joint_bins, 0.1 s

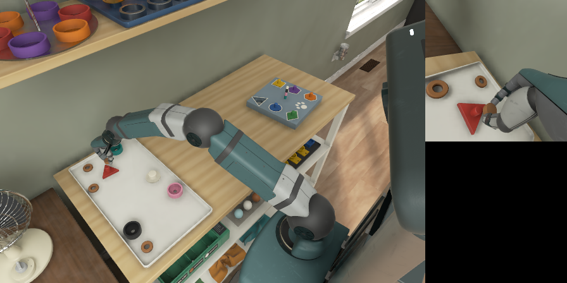R joints -10 55 65 22 0, 787 139 73, 1 0 -100, 99 17 1, 10, tips 15 29 124, 16 63 125, 6 44 67. Torso joints 619. Base. Camera 16 422 898, 45 -53 -72, -78 -63 -2

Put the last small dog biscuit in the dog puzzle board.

134 122 139 123 127 0 128 128 128 128 128 128 128 128 128 128 128 128 128
